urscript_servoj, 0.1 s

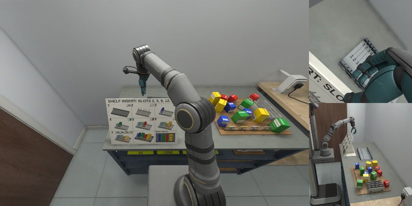R joints -11 30 27 57 -19 87 33, 481 222 290, -44 0 -90, 90 1 -44, 26, tips 12 19 105, 20 58 105, 5 59 105. Torso joints 559. Base. Head 0 46. Camera 20 159 683, 70 0 -72, 0 -100 0
servoj([-0.1977, 0.5196, 0.4641, 0.9958, -0.3285, 1.5112, 0.5757])
rq_move(171)
set_thumb([0.012, 0.019, 0.105])
set_index([0.020, 0.058, 0.105])
set_middle([0.005, 0.059, 0.105])
set_torso([0.559])
set_base([0.000, 0.000, 0.0000])
set_head([-0.0002, 0.8008])

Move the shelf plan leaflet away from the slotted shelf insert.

servoj([-0.1643, 0.4594, 0.4715, 1.1457, -0.3061, 1.4214, 0.5738])
rq_move(170)
set_thumb([0.012, 0.020, 0.105])
set_base([0.000, 0.000, -0.0005])
